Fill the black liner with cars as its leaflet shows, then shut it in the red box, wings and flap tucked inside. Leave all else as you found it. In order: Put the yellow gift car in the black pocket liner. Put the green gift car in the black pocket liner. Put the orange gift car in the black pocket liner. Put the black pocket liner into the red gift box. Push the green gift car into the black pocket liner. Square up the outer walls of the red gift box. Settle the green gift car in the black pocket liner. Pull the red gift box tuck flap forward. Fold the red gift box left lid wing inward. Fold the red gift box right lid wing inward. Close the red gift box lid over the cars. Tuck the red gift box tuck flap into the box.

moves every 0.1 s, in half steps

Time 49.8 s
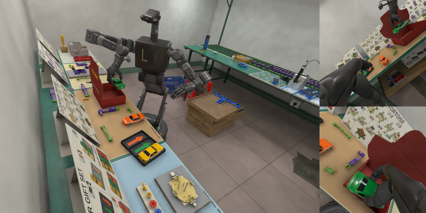C533 R437636525517597516427523436050t515509624i524574625m506574625r490542556l478542551e382575579 L549637494466593485584537540096t515512623i521394624m504394625r487393622l472396602e601648568

hold
R499498502
hold
hold
hold
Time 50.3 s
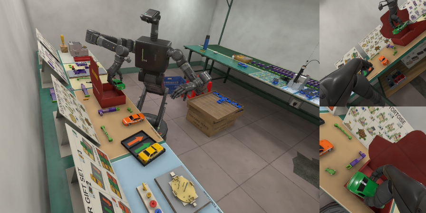C533 R437636524517597515427523435050t515509624i524574625m506574625r490542556l478542551e382575578 L548637494466593485584537540096t515512623i521394624m504394625r487393622l472396602e601648568

B500502499
B501506497
B502511495
B503516492
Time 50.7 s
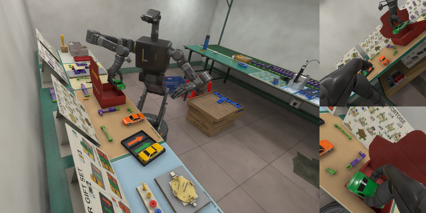C533 R438636524517597515427523436050t515509624i524574625m506574625r490542556l478542551e384575578 L549637493466593485584537540096t515512623i521394624m504394625r487393622l472396602e603648566

B504520490
B505524488
B506528487
B506532485
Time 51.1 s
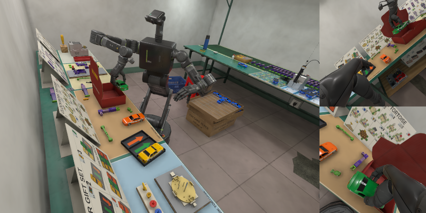C533 R444636521518597514424523439050t515509624i524574625m506574625r490542556l478542551e392575578 L554637486465593486585537537096t515512623i521394624m504394625r487393622l472396602e610648558

B507536483
B508540480
B509543479
B509547477
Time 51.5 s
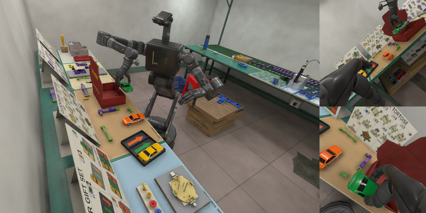C533 R454636517518597513421523443050t515509624i524574625m506574625r490542556l478542551e405575576 L562637476465593488587537532096t515512623i521394624m504394625r487393622l472396602e622648543

B510550476
B511552474
B512555473
B512557472
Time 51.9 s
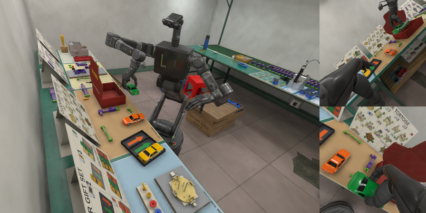C533 R466636510519597512417523450050t515509624i524574625m506574625r490542556l478542551e422575573 L571637460464593491589537525096t515512623i521394624m504394625r487393622l472396602e636648523

B513561471
B513562470
B513563469
Rt502523497r500501500 B513564468
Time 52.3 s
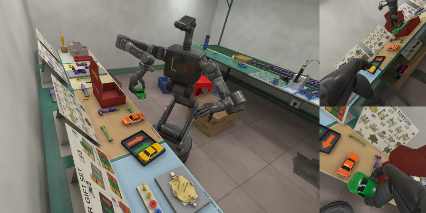C533 R481636500520597510412523458050t515509624i524574625m506574625r490542556l478542551e442575567 L580637441463593494591537516096t515512623i521394624m504394625r487393622l472396602e650648497

B514566468
B515568467
B514567467
B514567467
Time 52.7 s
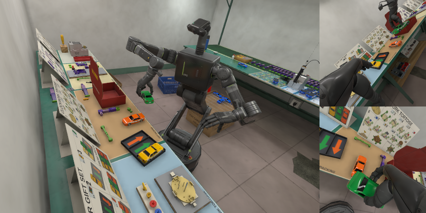C533 R495636488521597508408523467050t515509624i524574625m506574625r490543556l478542551e463575559 L588637419463593498592537507096t515512623i521394624m504394625r487393622l472396602e663648469

B514568467
B514567468
B514566468
B514566468
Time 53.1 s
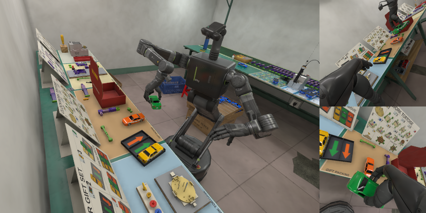C533 R508636475522597506406522476050t515509624i524574625m506574625r490543556l478542551e484575548 L593637397463593502593537498096t515512623i521394624m504394625r487393622l472396602e674648439

B514564468
B514563469
B513561471
B512559472
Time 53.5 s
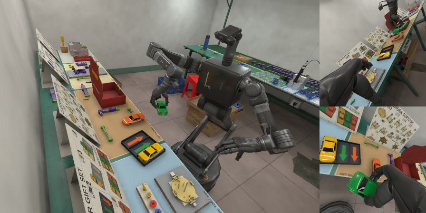C533 R519636461522597503404523485050t515509624i524574625m506574625r490543556l478542551e502575537 L596637376463593505592537489096t515512623i521394624m504394625r487393622l472396602e680648409

B511555473
R499498504500500500500 B511553474
B511551475
B510547477
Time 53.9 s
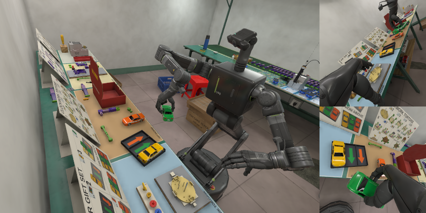C533 R527636449522597502403522493050t515509624i524574625m506574625r490543556l478542551e516575526 L597637358464593508591537481096t515512623i521394624m504394625r487393622l472396602e684648384

B509544478
B508541480
B507538482
B507534484
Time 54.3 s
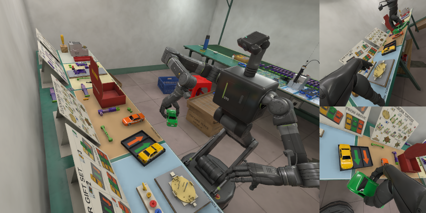C533 R532636440523597501403523498050t515509624i524574625m506574625r490543556l478542551e526575516 L597637345464593510590537476096t515512623i521394624m504394625r487393622l472396602e685648364

B506529486
B505525487
B504521489
B503517492
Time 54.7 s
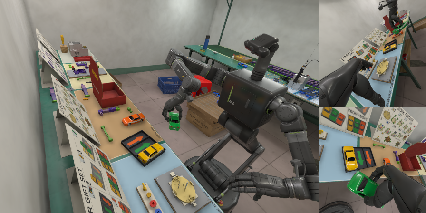C533 R536636433523597500403523503050t515509624i524574625m506574625r490543556l478542551e533575510 L596637334465593512589537472096t515512623i521394624m504394625r487393622l472396602e685648352

B502513494
B501508496
hold
hold
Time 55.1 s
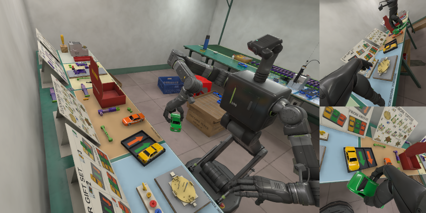C533 R537636430522597499403522504050t515509624i524574625m506574625r490543556l478542551e535575508 L596637331465593513588537471096t515512623i521394624m504394625r487393622l472396602e685648348

hold
hold
hold
hold
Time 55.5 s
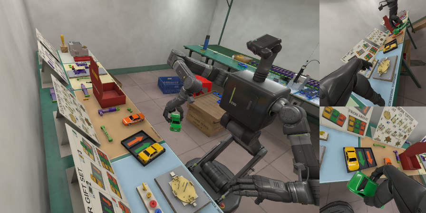C533 R537636431523597499403523504050t515509624i524574625m506574625r490543556l478542551e535575508 L596637332465593512588537471096t515512623i521394624m504394625r487393622l472396602e685648348

hold
hold
R484502494500508500500
R465508482500520500500
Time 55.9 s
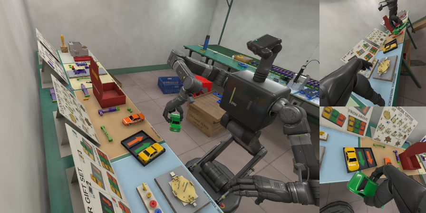C533 R536637430522597499403522506050t515509624i524574625m506574625r490543556l478542551e535576507 L596637332465593512588537471096t515512623i521394624m504394625r487393622l472396602e685648348

R440518465500534500500
R423524453500544500500
R411528447500550500500e504520423
R409528448498552500500e509522418
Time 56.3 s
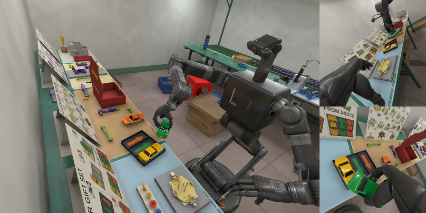C533 R520642420522597493409523535050t515509624i524574625m506574625r490543556l478542551e535580494 L596637332465593512588537471096t515512623i521394624m504394625r487393622l472396602e685648348

R412526449499552502500e515526410
R416524450499550502500
R435518462499538502500
R455512474499526502500
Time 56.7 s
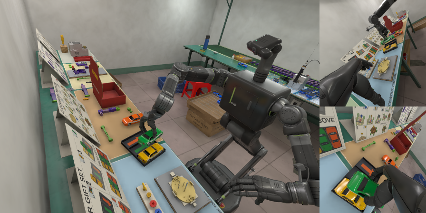C533 R503648409518597485426523564050t515509624i524574625m506574625r490543556l478542551e539586475 L596637332465593512588537471096t515512623i521394624m504394625r487393622l472396602e685648348

R477504489499514502500
R491500498
hold
hold
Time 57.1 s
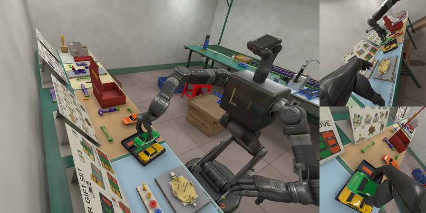C533 R499649407516597484430523568050t515509624i524574625m506574625r490543556l478542551e540588471 L596637332465593512588537471096t515512623i521394624m504394625r487393622l472396602e685648348

hold
R494504510504500507500
R488512517506502515500
R485524522508502523500
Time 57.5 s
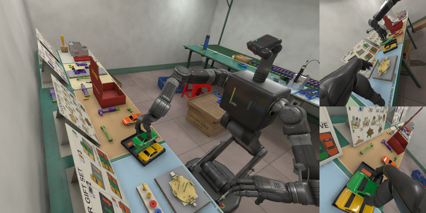C533 R497651409509599487429516569050t515509624i524574625m506574625r490543556l478542551e540589471 L596637332465593513588537471096t515512623i521394624m504394625r487393622l472396602e685648348

R487534522509500527500
R494542516510500522500
R501540506505502513500
R504530501
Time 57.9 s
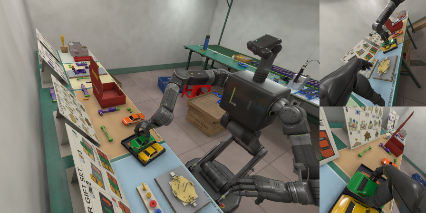C533 R495660412495600492429502570050t515509624i524574625m506574625r490543556l478542551e540592471 L596637332465593513588537471096t515512623i521394624m504394625r487393622l472396602e685648348

R503520503500500502500
R504508507e500498500
R508502508
R502502501506500492500
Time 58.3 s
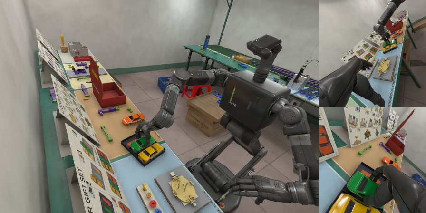C533 R496663412495600493428502570050t515509624i524574625m506574625r490543556l478542551e540593471 L596637332465593512588537471096t515512623i521394624m504394625r487393622l472396602e685648348

R497506495513500487500
R500506492512500489500
R505504495504500493500
R501502504491500490500t501523497i498488498m500488496
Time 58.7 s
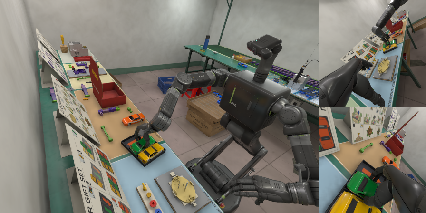C533 R497664411503600499429503570050t515509624i524574625m506574625r490543556l478542551e543596465 L596637331465593513588537471096t515512623i521394624m504394625r487393622l472396602e685648348

R494506510481500482500
R489510513478500479500
R491512513481500482500
R496510507489500488500
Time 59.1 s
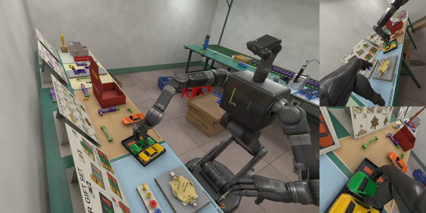C533 R495666412517597485430523568050t515508624i523573626m507573625r490543556l478542551e539598472 L596637332465593512588537471096t515512623i521394624m504394625r487393622l472396602e685648348

R499506504
hold
hold
hold
hold
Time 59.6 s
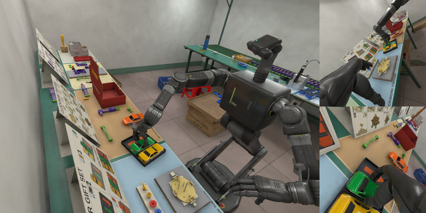C533 R495667412518597484431524568050t514508624i523573625m507572624r490543556l478542551e539598472 L596637332465593513588537471096t515512623i521394624m504394625r487393622l472396602e685648348

R502496501
R502486501
R504470499
R507450496
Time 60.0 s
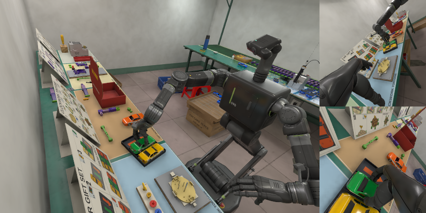C533 R495663412518597484431524568050t515508624i523573626m507573625r490543556l478542551e539597473 L596637332465593513588537471096t515512623i521394624m504394625r487393622l472396602e685648348

R514436490499500502500e503460495
R519430483
R519440483500500502500
R514458488
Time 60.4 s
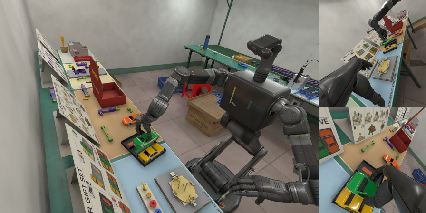C533 R499650408516597484430523568050t515508624i523573626m507573625r490543556l478542551e540589471 L596637332465593513588537471096t515512623i521394624m504394625r487393622l472396602e685648348

R505478497
R502490500
hold
hold
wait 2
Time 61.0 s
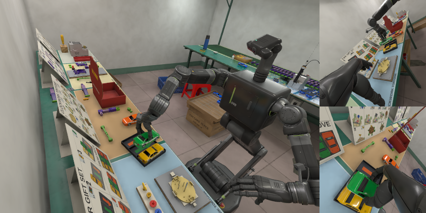C533 R499649408516597484430523568050t515508624i523573626m507573625r490543556l478542551e541588471 L596637332465593513588537471096t515512623i521394624m504394625r487393622l472396602e685648348

R501498504
R499498506
hold
hold
hold
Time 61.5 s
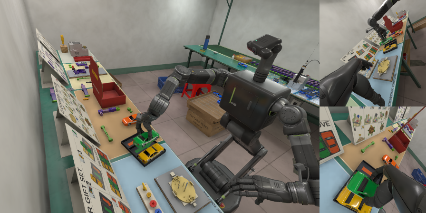C533 R499649408516597484430523568050t515508624i523573626m507573625r490543556l478542551e540588471 L596637332465593513588537471096t515512623i521394624m504394625r487393622l472396602e685648348

R494506510503502505500
R490516517507504513500
R488530519509504518500
R490540519510504522500t503524497i499490498m499490497
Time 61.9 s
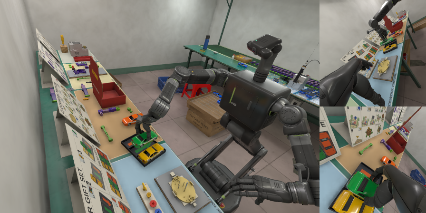C533 R497653410508599488430514570050t515508624i523573626m507573625r490543556l478542551e540589471 L596637332465593513588537471096t515512623i521394624m504394625r487393622l472396602e685648348

R497544513508502517500
R503536505504500509500
R503526503
R503516503500500502500
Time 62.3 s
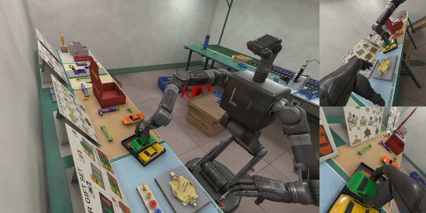C533 R496661412500600492430505571050t516508624i523573626m506573625r490543556l478542551e540594470 L596637332465593513588537471096t515512623i521394624m504394625r487393622l472396602e685648348

R505506505
R508502506
R503504503506500492500
R497508497513500487500t500524497
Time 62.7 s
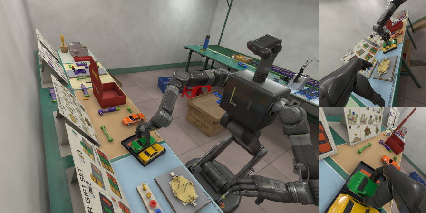C533 R497663412500600493430505571050t516508624i523573626m506573625r490543556l478542551e541595469 L596637332465593512588537471096t515512623i521394624m504394625r487393622l472396602e685648348

R500506492512500489500
R504502493504500493500
R500504502491500488500
R493506512481502482500
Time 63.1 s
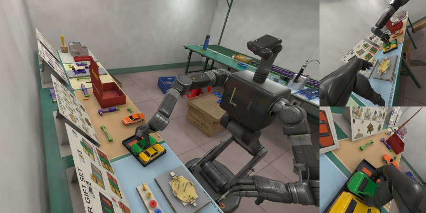C533 R497665411508600499430506572050t515508624i523573626m506573625r490543556l478542551e543598465 L596637331465593513588537471096t515512623i521394624m504394625r487393622l472396602e685648348

R489508515479502480500e483502533
R493510512481500482500e486502526
R496508507487500489500
R499506504
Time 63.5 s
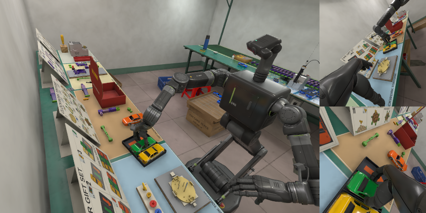C533 R496667412522596485433526570050t515508624i523573626m506573625r490543556l478542551e540598471 L596637332465593512588537471096t515512623i521394624m504394625r487393622l472396602e685648348

hold
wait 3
R500498502
hold
hold
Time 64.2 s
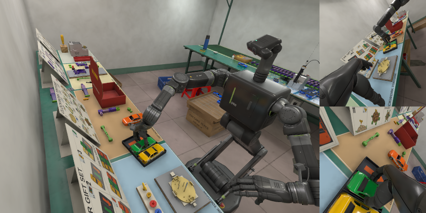C533 R496667412522596484433526570050t515508624i523573626m506573625r490543556l478542551e540599471 L596637332465593513588537471096t515512623i521394624m504394625r487393622l472396602e685648348

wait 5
Rt501517499i500493499m500493498
R501500504t500505500i500498500m500498500
R501502504t500499500i500501500m500501500
Rt500499500i500502500m500501500
R500502502t500499500i500503500m500502500
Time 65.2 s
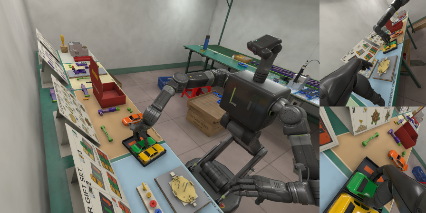C533 R496667412522596484433526570053t514506624i523574625m506574625r490543556l478542551e540599471 L596637332465593513588537471096t515512623i521394624m504394625r487393622l472396602e685648348

Rt500498500i500504500m500503500
Rt500495500i500509500m500510501r500499502l500499501
Rt500493500i500516500m500518501r500497503l500499502
Rt500497500i500511500m500521501r500497504l501498505
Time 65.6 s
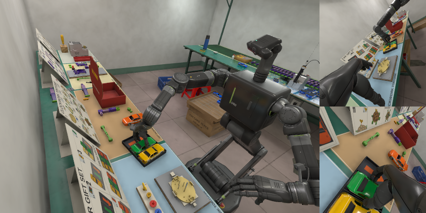C533 R496668412522596484433527570066t514501624i523584626m506581625r490542558l478541552e540599471 L596637332465593513588537471096t515512623i521394624m504394625r487393622l472396602e685648348

Rt501501500i500505500m500513500r500499506l501499503
Rt501505500m500501500l501498504
R499496504m500496500r500499503l501498503
R499494506m500496500r500500502
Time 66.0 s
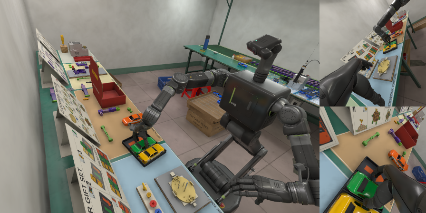C533 R495668413522596484433527570072t515504624i523589626m506591625r490540564l479539557e540599471 L596637332465593513588537471096t515512623i521394624m504394625r487393622l472396602e685648348

R499488506t500501500r500500502l500500502
R499478504
R499472502
R500466502l500500501
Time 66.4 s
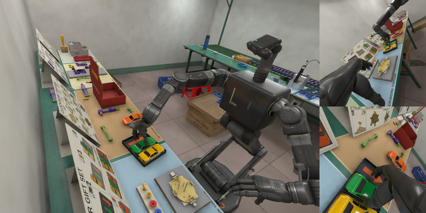C533 R495664413522596484433527570070t515504624i523589626m506589625r490540566l479539559e539597472 L596637332465593513588537471096t515512623i521394624m504394625r487393622l472396602e685648348

R502452501
R503436503500498498500
R497428511499492496500
R486432526497484495500
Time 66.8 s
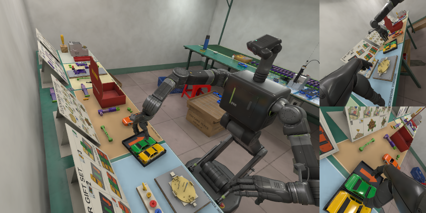C533 R495652413523596484432528568070t515504624i523589626m506589625r490540566l479539560e539591474 L596637332465593513588537471096t515512623i521394624m504394625r487393622l472396602e685648348

R468442553493472489500e482468554
R455454577492458483500e481472573
R448464593489446482500
R453470594488442484500
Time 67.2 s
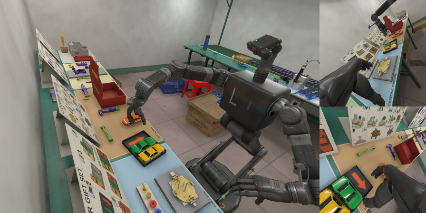C533 R487642428537592488419539544070t515504624i523589626m506589625r490540566l479539560e535586488 L596637332465593512588537471096t515512623i521394624m504394625r487393622l472396602e685648348

R457472593487438491500
R464474589488436495500
R473478585491436496500
R478480579490436500500
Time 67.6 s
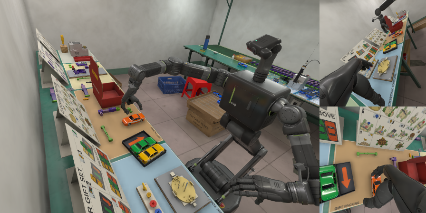C533 R479637447546589500411546500070t515504624i523589626m506589625r490540566l479539560e533586506 L596637332465593513588537471096t515512623i521394624m504394625r487393622l472396602e685648348

R483484572491438504500e503502565
R487486565492438508500e506496560
R491486556494436510500e506504550
R494488551495438512500e507508548
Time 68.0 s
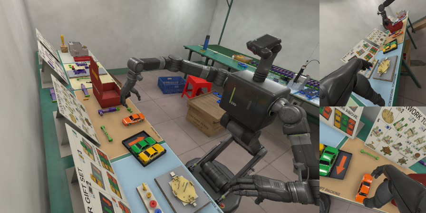C533 R475634460539591513417541462070t515504624i523589626m506589625r490540566l479539560e534586519 L596637332465593512588537471096t515512623i521394624m504394625r487393622l472396602e685648348

R496492544496438515500e507506546
R496490536494438518500
R501494529496438517500
R501498522496440519500
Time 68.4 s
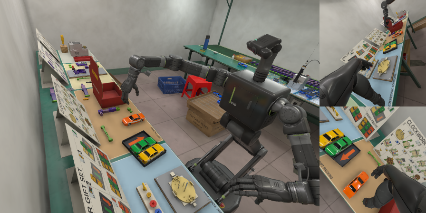C533 R473633470517596524443530423070t515504624i523589626m506589625r490540566l479539560e535588528 L596637332465593512588537471096t515512623i521394624m504394625r487393622l472396602e685648348

R504500516495440522500
R507504511495440522500
R509508504495440522500
R514514499495440524500
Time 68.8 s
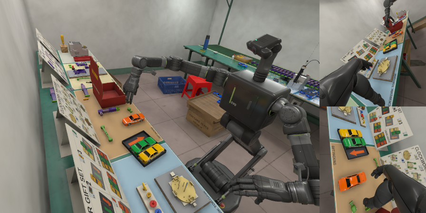C533 R473634472493597523473521406070t515504624i523589626m506589625r490540566l479539560e537592535 L596637332465593512588537471096t515512623i521394624m504394625r487393622l472396602e685648348

R519520493492442525500e512516534
R523528492490442525500
R527536493489446523500
R527538493487452522500
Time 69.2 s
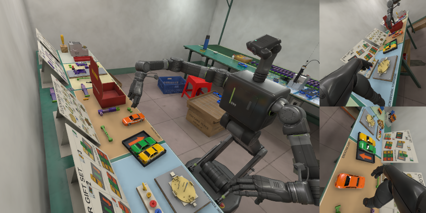C533 R477640469466594507517513402070t515504624i523589626m506589625r490540566l479539560e541596543 L596637332465593512588537471096t515512623i521394624m504394625r487393622l472396602e685648348

R523532494490464517500
R516522498492478510500
R508510498495488505500
R504502499
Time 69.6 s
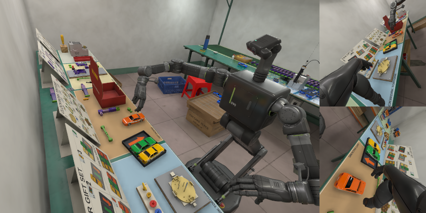C533 R480645468458590494534510406070t515504624i523589626m506589625r490540566l479539560e543600547 L596637332465593512588537471096t515512623i521394624m504394625r487393622l472396602e685648348

hold
hold
R500498502501500498500
R500500500505498495500
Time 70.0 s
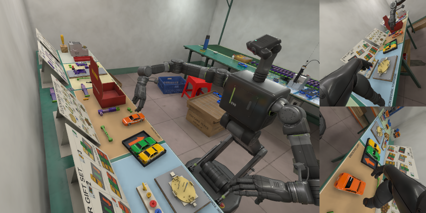C533 R480646468459591494535510407070t515504624i523589626m506589625r490540566l479539560e543600547 L596637332465593512588537471096t515512623i521394624m504394625r487393622l472396602e685648348

R500504498510494489500
R499508496517490484500
R499508496521486478500
R499510494523484476500
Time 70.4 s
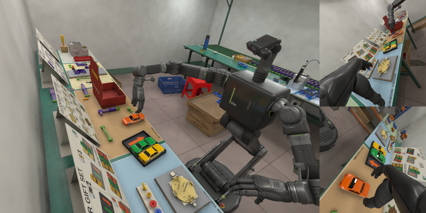C533 R480648468471596503544516412070t515504624i523589626m506589625r490540566l479539560e538600538 L596637332465593512588537471096t515512623i521394624m504394625r487393622l472396602e685648348

R499512494525484475500
R499514496523486478500
R501518496522488480500
R501536498515492486500e490504443
